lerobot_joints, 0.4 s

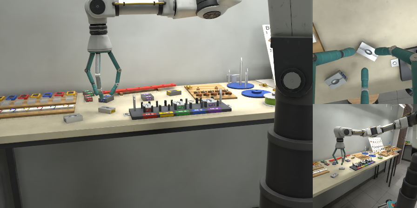R joints 68 16 -74 69 66 -91 -136, 680 -70 69, 0 0 -100, -99 -11 0, 44, tips 0 -28 200, 25 15 199, -25 14 200. Torso joints 420. Base. Camera -184 696 342, 61 -75 -27, -78 -63 -3
{"j1.pos": 67.8, "j2.pos": 16.2, "j3.pos": -73.9, "j4.pos": 69.5, "j5.pos": 66.4, "j6.pos": -90.7, "j7.pos": -136.1, "grip.pos": 25, "thumb_x.pos": 0.0, "thumb_y.pos": -28.4, "thumb_z.pos": 199.6, "index_x.pos": 24.5, "index_y.pos": 14.5, "index_z.pos": 199.4, "middle_x.pos": -24.5, "middle_y.pos": 13.9, "middle_z.pos": 199.5, "t1.pos": 419.8, "forward.pos": 0.0, "left.pos": 0.0, "turn_left.pos": 0.0}

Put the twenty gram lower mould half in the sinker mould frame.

{"j1.pos": 67.2, "j2.pos": 15.8, "j3.pos": -74.3, "j4.pos": 68.6, "j5.pos": 65.7, "j6.pos": -89.4, "j7.pos": -136.7, "grip.pos": 25, "thumb_x.pos": 0.0, "thumb_y.pos": -28.8, "thumb_z.pos": 199.4, "index_x.pos": 24.7, "index_y.pos": 14.7, "index_z.pos": 199.6, "middle_x.pos": -25.3, "middle_y.pos": 14.5, "middle_z.pos": 199.7, "t1.pos": 419.8, "forward.pos": -0.1, "left.pos": -0.1, "turn_left.pos": 0.0}
